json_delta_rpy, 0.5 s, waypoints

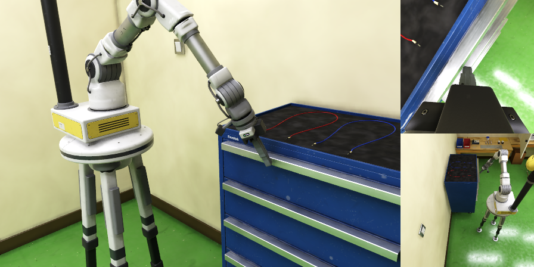R 218 -569 922, 40 -24 -89, -84 -49 -24, 0. Camera -582 -1160 1334, 64 71 -31, 73 -68 -5

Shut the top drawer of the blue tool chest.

{"arm": {"position": {"x": 5.0, "y": 4.0, "z": 12.4}, "rotation": {"roll": -0.4, "pitch": -0.4, "yaw": 1.4}}}
